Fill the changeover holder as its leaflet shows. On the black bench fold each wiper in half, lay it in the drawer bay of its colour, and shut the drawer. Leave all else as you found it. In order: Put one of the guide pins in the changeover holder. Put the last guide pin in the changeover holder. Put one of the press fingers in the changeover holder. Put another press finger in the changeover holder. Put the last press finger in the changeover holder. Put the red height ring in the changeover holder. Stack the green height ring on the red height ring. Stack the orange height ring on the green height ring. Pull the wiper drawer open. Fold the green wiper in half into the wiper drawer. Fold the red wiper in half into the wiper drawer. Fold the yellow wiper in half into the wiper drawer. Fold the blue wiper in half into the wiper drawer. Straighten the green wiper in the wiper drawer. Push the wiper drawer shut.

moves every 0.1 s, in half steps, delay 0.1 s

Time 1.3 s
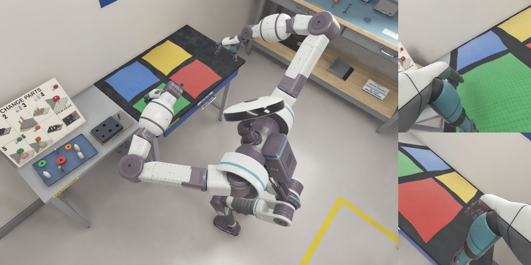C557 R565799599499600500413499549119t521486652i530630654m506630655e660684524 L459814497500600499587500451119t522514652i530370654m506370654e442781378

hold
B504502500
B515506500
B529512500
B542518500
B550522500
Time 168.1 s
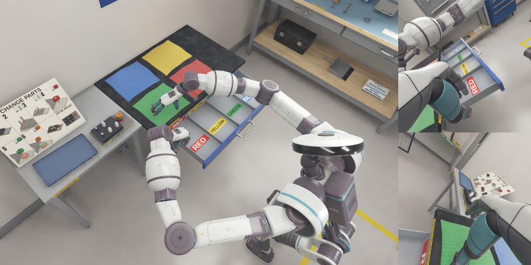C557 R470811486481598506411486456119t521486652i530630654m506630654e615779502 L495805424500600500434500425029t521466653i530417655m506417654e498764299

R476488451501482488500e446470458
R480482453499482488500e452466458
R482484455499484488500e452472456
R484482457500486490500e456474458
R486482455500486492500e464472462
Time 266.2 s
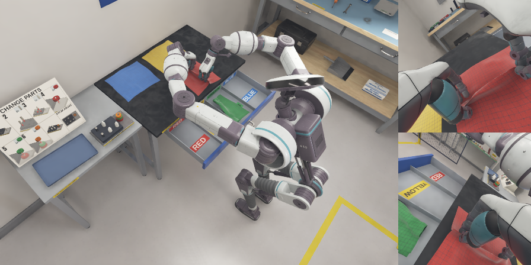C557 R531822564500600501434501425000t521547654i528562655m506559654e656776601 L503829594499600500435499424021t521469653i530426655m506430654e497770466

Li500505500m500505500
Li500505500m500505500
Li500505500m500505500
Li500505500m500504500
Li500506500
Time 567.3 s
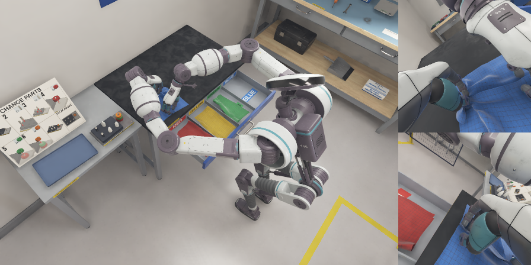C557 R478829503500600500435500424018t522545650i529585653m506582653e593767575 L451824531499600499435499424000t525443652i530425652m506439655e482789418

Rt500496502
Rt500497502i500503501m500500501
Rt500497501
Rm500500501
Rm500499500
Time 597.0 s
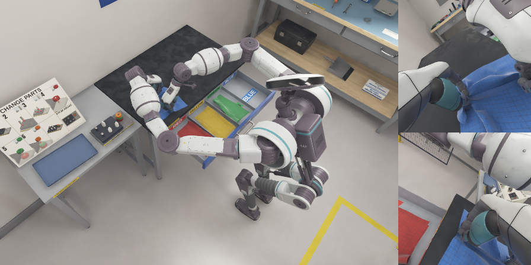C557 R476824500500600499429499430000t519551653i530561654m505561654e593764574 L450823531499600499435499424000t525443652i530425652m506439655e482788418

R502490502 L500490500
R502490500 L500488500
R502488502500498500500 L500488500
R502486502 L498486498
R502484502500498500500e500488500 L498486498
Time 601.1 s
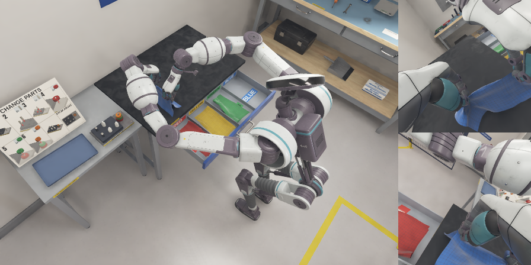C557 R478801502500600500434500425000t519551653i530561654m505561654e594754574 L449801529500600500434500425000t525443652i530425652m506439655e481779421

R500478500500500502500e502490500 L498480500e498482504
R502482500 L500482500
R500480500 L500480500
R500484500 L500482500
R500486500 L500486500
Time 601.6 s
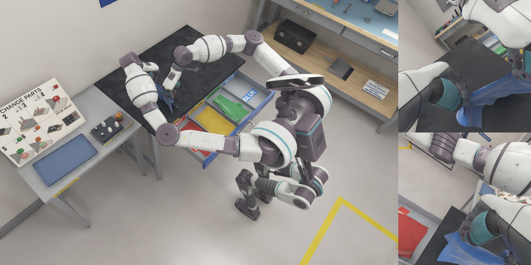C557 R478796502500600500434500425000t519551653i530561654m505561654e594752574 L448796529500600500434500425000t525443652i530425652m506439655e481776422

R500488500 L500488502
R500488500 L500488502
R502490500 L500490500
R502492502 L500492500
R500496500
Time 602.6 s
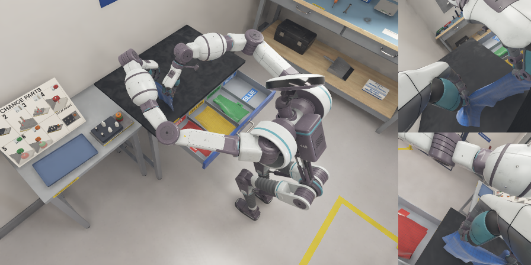C557 R478792502500600500434500425000t519551653i530561654m505561654e594750574 L448792529500600500434500425000t525443652i530425652m506439655e481774423

hold
hold
hold
hold
hold
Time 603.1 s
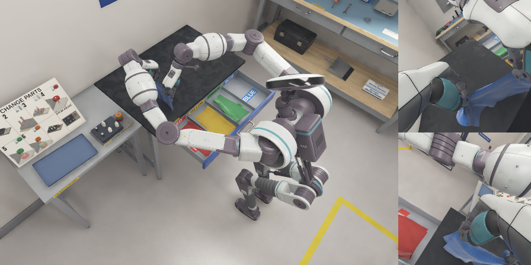C557 R479792502500600500434500425000t519551653i530561654m505561654e594750574 L448792529500600500434500425000t525443652i530425652m506439655e481774423

hold
hold
hold
R500506500 L500506500
R500512502 L502512500
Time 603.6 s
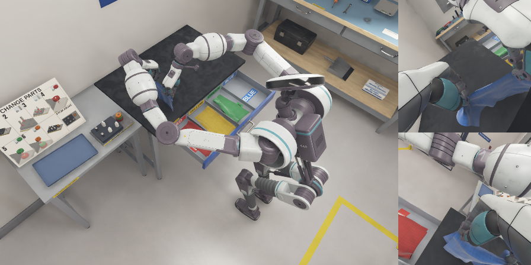C557 R479792502500600500434500425000t519551653i530561654m505561654e594750574 L448792529500600500434500425000t525443652i530425652m506439655e481774423

R502516502 L502516502
R502516502 L502516502
R502518502e502502502 L502518504
R504518504 L502518502498500500500
R504518504 L504518504
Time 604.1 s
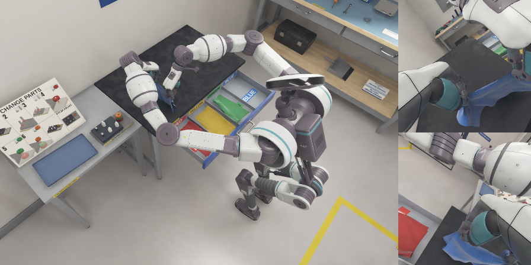C557 R479797503500600500434500425000t519551653i530561654m505561654e595752575 L448797530500600500434500425000t525443652i530425652m506439655e481776422

R504518504 L504518504
R506518506 L506516506
R508516508 L506516506
R510514508 L508514508
R509512512 L510514510
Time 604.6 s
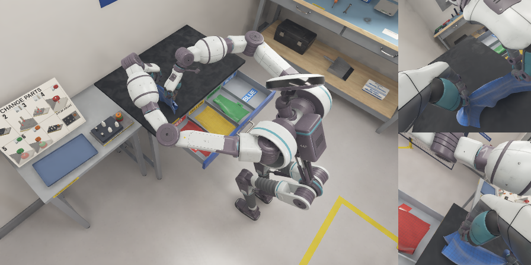C557 R480801504500600500434500425000t519551653i530561654m505561654e596754576 L450801531500600499434499425000t525443652i530425652m506439655e481778423

R513510517 L515510515
R519510519 L519510519e502504504
R523510521 L523508523e502502506
R527510523e527500519 L525510523e502504508
R527512523 L527512523e502506508
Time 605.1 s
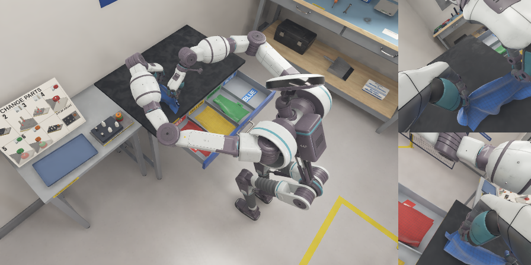C557 R485804509499600500434500425000t519551653i530561654m505561654e601756580 L455804536500600499434499425000t525443652i530425652m506439655e481779424

R525516521 L527516523
R525522521500500498500 L527520521
R527524521 L527524521
R527526521 L525526519
R525528517 L525528517
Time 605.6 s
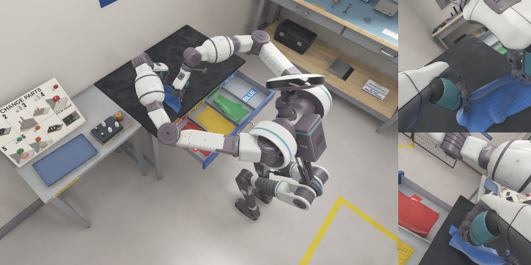C557 R492809515500600500434500425000t519551653i530561654m505561654e608759585 L462809541500600499434499425000t525443652i530425652m506439655e482782426

R521528513 L521530513
R520528511e520508511 L518528511
R518528511 L518528509
R516526511 L518528509
R514526507 L514526509
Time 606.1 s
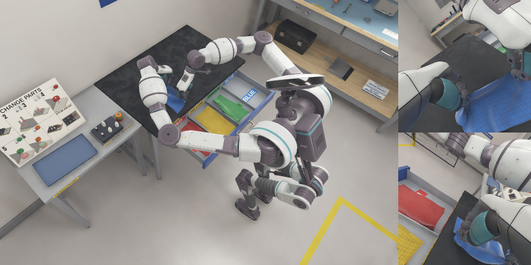C557 R497816518500600500434500425000t519551653i530561654m505561654e614762588 L467816545500600499434499425000t525443652i530425652m506439655e483787427

R512524505 L510522506
R510520502 L510520502
R510518502 L510518502
R508514502 L508514502
R506514502 L506512502
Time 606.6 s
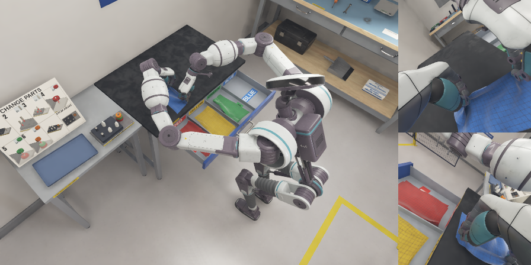C557 R500822519500600500434500425000t519551653i530561654m505561654e617766590 L470822546500600499434499425000t525443652i530425652m506439655e484790427

R506512500 L504512500
R506512500 L504510500
R504510500e504498502 L504510500
R504508500 L504508500e498500496
L502506500e498496498
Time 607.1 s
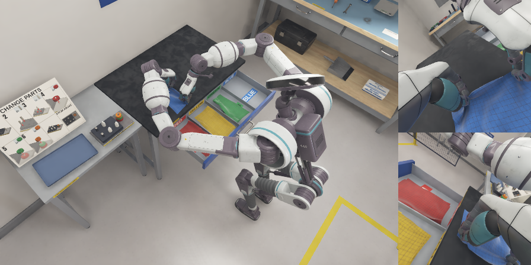C557 R502825519500600500434500424000t519551653i530561654m505561654e618767590 L471825546500600499434499425000t525443652i530425652m506439655e484792426

hold
hold
hold
R500494500 L500494500
R500488500 L502488500
R500484502 L502484500
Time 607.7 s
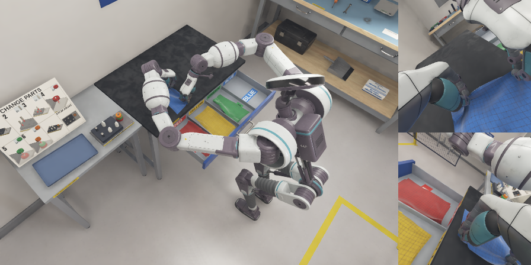C557 R502825519500600500434500424000t519551653i530561654m505561654e618767591 L471825546500600499434499425000t525443652i530425652m506439655e484791426

R502484502 L500484500
R502484502 L500484502
R502484500 L502482502
R500482502 L502482502
R502482502 L502482502502500498500
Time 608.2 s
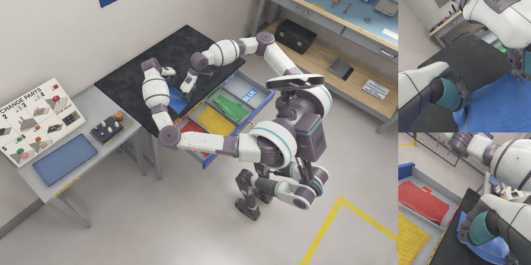C557 R502821520500600500434500425000t519551653i530561654m505561654e619765591 L472821546500600499434499425000t525443652i530425652m506439655e483790427

R502482502 L502482502
R502482502 L502482502
R502480502e502484500 L504480502
R504480502 L504480502
R504478502 L504478502
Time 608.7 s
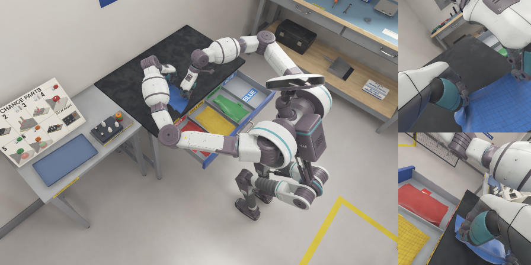C557 R503816520500600500434500425000t519551653i530561654m505561654e619763591 L472816547501600500434501425000t525443652i530425652m506439655e483788427

R504478502 L504478504
R504478504 L504478504
R506478504 L506478504
R506476504 L506476504
R506474502 L506474504e498482504
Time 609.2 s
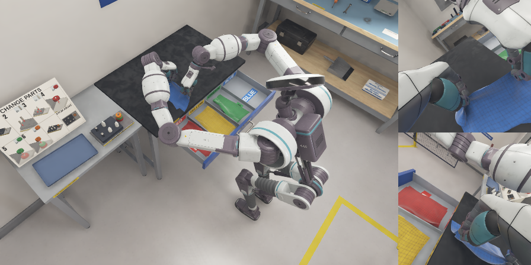C557 R504810521500600500434500425000t519551653i530561654m505561654e621760591 L473810548501600500434501425000t525443652i530425652m506439655e483786429

R508474504 L506474504
R508474504e510480502 L506474504
R508472504 L510472506
R512470505 L512470505
R516470505 L516470503
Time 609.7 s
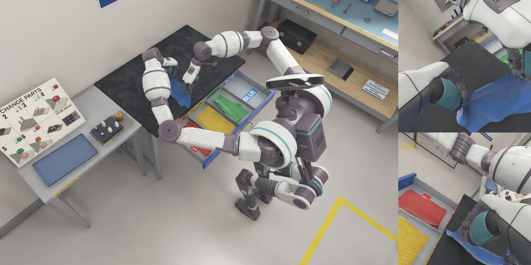C557 R505803522500600500434500425000t519551653i530561654m505561654e622756592 L475803549501600500434501425000t525443652i530425652m506439655e483781430

R518468503 L518468503
R522468501 L522466503
R526468501 L524466501
R530470503 L530470501
R534474502e532482509 L532474501
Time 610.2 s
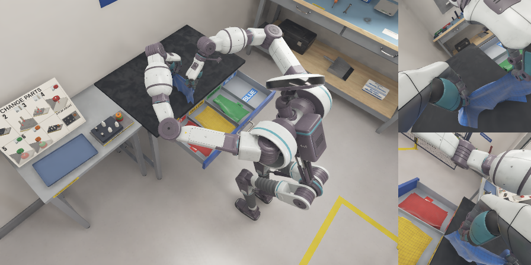C557 R511795523500600500434500425000t519551653i530561654m505561654e627753593 L480795550501600500434500425000t525443652i530425652m506439655e483778431

R536482502 L534482504e498490498
R536488504 L536486504
R540494506 L542492504
R548498506 L548500506
R556500508 L556502508
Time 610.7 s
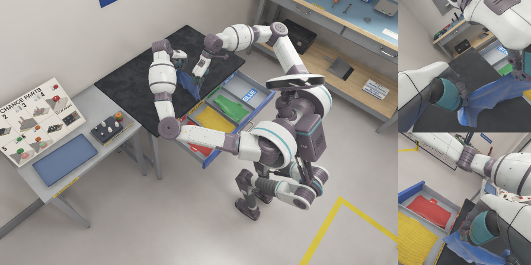C557 R520790524500600500434500425000t519551653i530561654m505561654e635750596 L490790550500600500434500425000t525443652i530425652m506439655e483777431

R564502509 L562500511
R570502509e567500515 L568500511
R572502511e571500513 L572500511e502498506
R572500511e570504511 L574500511
R574502509e572504509 L574498511
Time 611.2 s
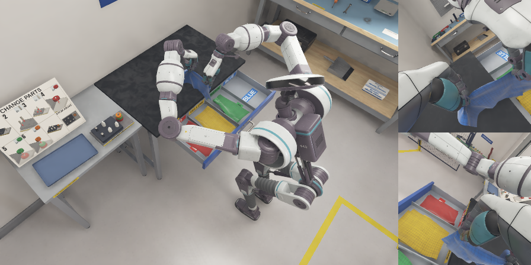C557 R537791526500600500434500425000t519551653i530561654m505561654e651751599 L506791553500600500434500425000t525443652i530425652m506439655e483778433

R572502509 L572500511
R568502509 L570502511
R564500509 L564500509
R560504507 L560502507
R554502506 L554502506
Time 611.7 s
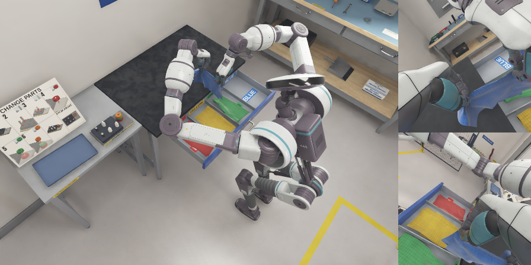C557 R555791529500600500434500425000t519551653i530561654m505561654e670753601 L524791556500600500434500425000t525443652i530425652m506439655e484778437

R550504504 L550504506
R548504504e550500496 L546504504
R546506504 L546504504
R542504504 L544504504
R540506502 L542506504
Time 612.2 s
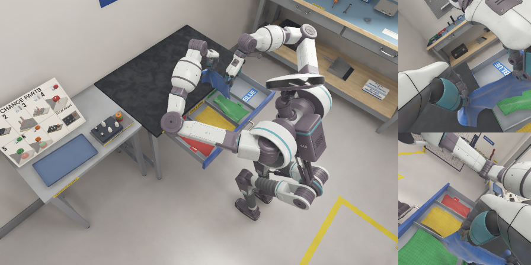C557 R568792530500600500434500425000t519551653i530561654m505561654e684755600 L538791557500600500434500425000t525443652i530425652m506439655e486779441

R538506504 L538506504e504496510
R538508502 L536506504
R534506502 L534504502
R532508501 L534506502
R530506503 L530506503
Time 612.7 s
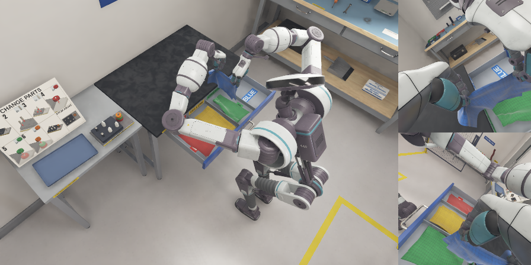C557 R578794531500600500434500425000t519551653i530561654m505561654e695757599 L548793558500600500434500425000t525443652i530425652m506439655e487779444

R530506501 L528508503
R528506501 L526506501
R526506501 L526504501
R524506501 L524504501
R524506501 L524506501
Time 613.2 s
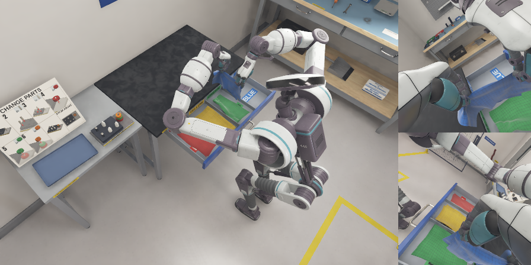C557 R586795531500600500434500425000t519551653i530561654m505561654e703759597 L555795558501600500434500425000t525443652i530425652m506439655e488779447

R524506501 L524506501
R522506501 L522506501
R514504501 L514504501
hold
hold
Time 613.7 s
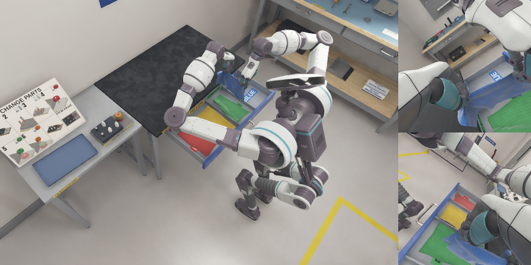C557 R592797532500600500434500425000t519551653i530561654m505561654e709760595 L561796558500600500434500425000t525443652i530425652m506439655e489780449

hold
hold
hold
hold
hold
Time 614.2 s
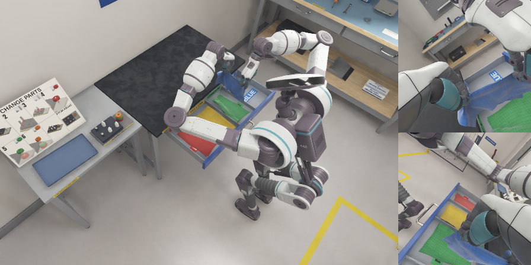C557 R591797532500600500434500424000t519551653i530561654m505561654e709760595 L561796558501600500434501425000t525443652i530425652m506439655e489780449

hold
hold
hold
hold
hold
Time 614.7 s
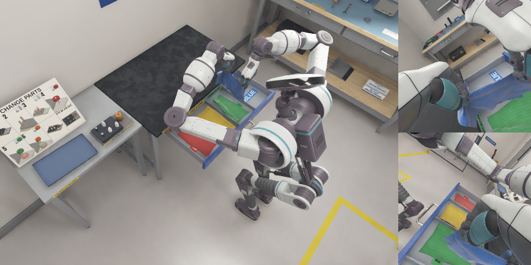C557 R591797532500600500434500424000t519551653i530561654m505561654e709760595 L561796558501600500434501425000t525443652i530425652m506439655e489780449

hold
hold
hold
hold
hold
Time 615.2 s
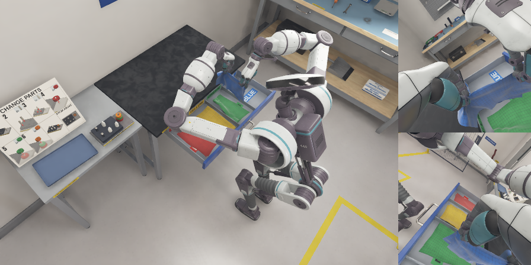C557 R591797532500600500434500424000t519551653i530561654m505561654e709760595 L561796558501600500434501425000t525443652i530425652m506439655e489780449

R510502504 L508502504
R518502509 L518502509
R524502511500502502500 L524502511
R522502511 L521502513
R520502511500500500500 L520504511e505492514
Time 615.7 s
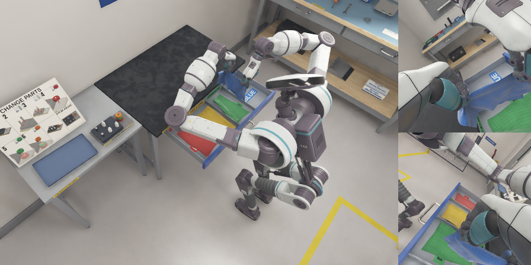C557 R594797533500600500434500425000t519551653i530561654m505561654e713761593 L564796560501600500434501425000t525443652i530425652m506439655e490780451

R518504511 L518506511
R518506511 L518506509
R520506509 L520506511
R520506509 L520506511
R520506509 L518508511
